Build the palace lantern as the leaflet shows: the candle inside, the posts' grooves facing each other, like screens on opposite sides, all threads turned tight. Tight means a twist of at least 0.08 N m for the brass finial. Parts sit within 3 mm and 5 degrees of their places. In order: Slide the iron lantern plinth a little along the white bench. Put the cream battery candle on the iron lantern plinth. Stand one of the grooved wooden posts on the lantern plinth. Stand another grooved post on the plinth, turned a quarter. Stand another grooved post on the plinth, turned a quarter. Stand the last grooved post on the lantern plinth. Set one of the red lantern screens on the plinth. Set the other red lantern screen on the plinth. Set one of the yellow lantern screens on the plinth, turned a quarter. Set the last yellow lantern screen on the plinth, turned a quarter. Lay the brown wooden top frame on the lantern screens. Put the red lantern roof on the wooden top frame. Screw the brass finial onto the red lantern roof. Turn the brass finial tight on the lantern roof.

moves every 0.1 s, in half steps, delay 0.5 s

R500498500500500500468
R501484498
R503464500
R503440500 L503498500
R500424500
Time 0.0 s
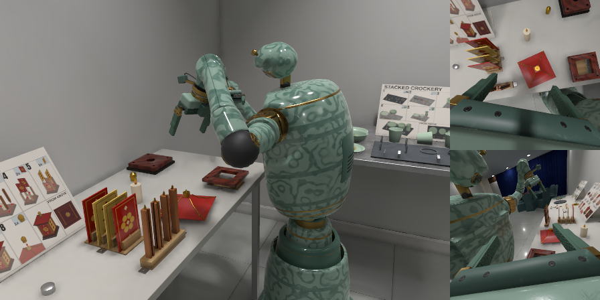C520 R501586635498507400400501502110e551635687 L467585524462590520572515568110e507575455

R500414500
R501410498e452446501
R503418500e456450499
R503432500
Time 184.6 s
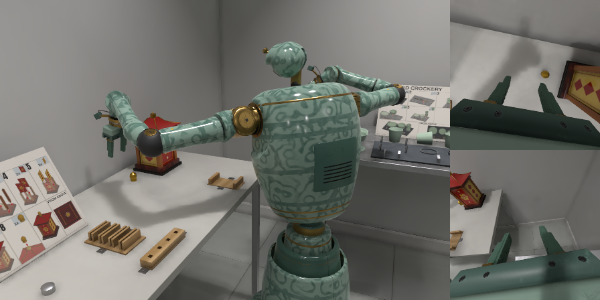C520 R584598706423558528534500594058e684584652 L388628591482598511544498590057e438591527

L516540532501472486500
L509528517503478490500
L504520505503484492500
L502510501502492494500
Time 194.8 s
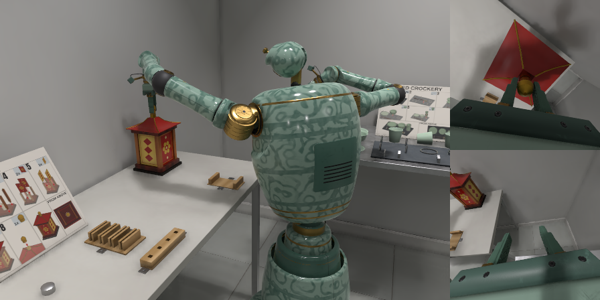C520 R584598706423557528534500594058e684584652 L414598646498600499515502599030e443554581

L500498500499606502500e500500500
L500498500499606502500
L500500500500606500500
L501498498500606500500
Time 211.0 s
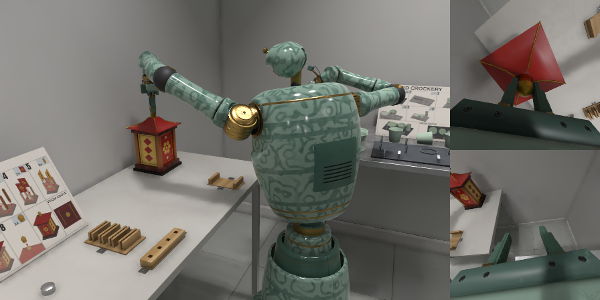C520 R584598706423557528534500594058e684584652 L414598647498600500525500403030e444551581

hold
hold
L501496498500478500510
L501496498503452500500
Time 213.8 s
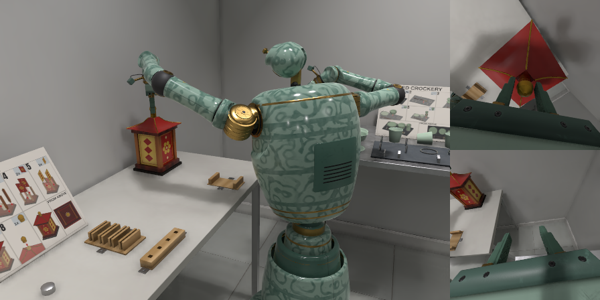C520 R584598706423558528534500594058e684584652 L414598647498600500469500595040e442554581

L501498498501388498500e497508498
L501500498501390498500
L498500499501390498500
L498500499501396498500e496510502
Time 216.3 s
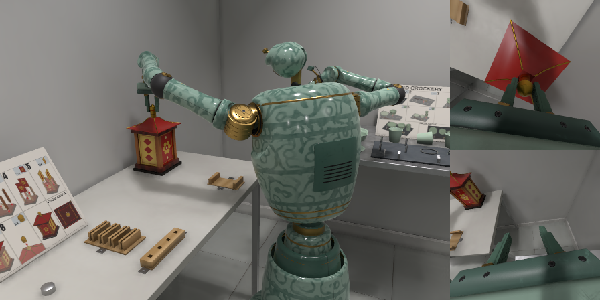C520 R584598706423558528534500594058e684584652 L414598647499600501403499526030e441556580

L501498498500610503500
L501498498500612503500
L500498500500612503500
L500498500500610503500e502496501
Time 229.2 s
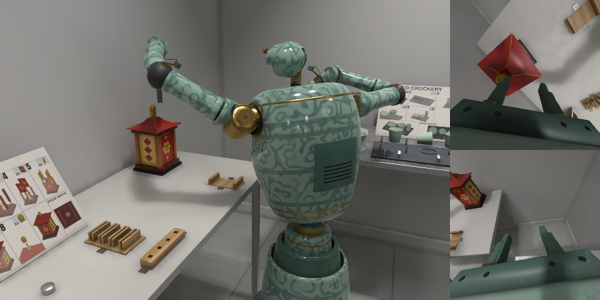C520 R584598706423557528534500594058e684584652 L427581632496600506523507403058e443545561

L500500500
hold
hold
hold
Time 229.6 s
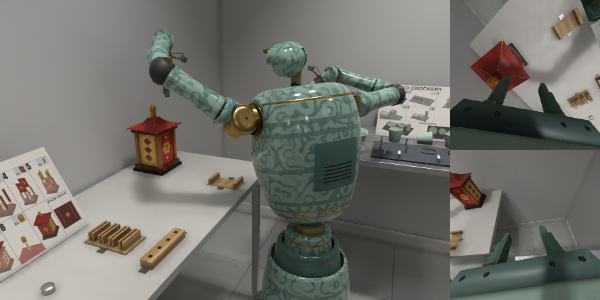C520 R584598706423557528534500594058e684584652 L434576628498600501525501403058e446541559

hold
hold
hold
hold
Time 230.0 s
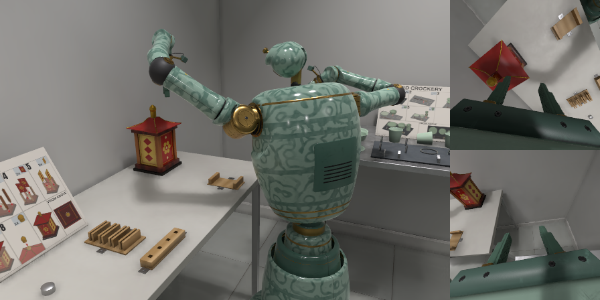C520 R584598706423557528534500594058e684584652 L434576628498600500525501403058e446541559

hold
hold
hold
hold
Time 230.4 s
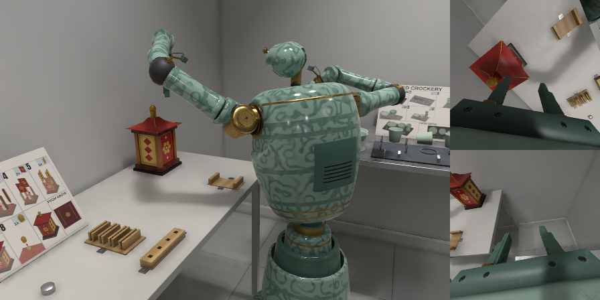C520 R584598706423558528534500594058e684584652 L434576628498600500525501403058e446541559

done
